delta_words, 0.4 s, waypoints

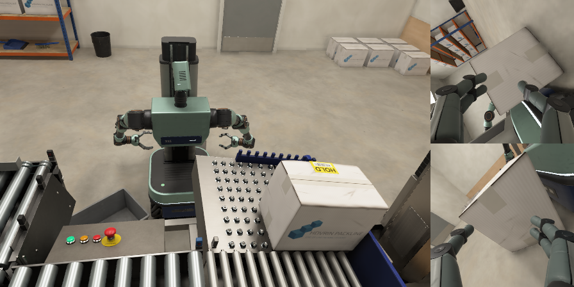R -403 1409 1789, 93 20 32, 13 61 -78, 97, tips 0 -58 146, 12 56 147, -12 56 147. L 139 1418 1842, -93 22 31, 0 81 -58, 52, tips 0 35 145, 12 -34 147, -12 -34 147. Camera 1613, 4 62 79, 100 -7 0

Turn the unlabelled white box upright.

R up 11 away 5 tipnear 12 ccw 1 tipright 4 close 27t500510500i500481500m500481500 L left 47 up 15 away 22 tipaway 4 ccw 3 tipleft 2 open 1t500500500i500500500m500500500
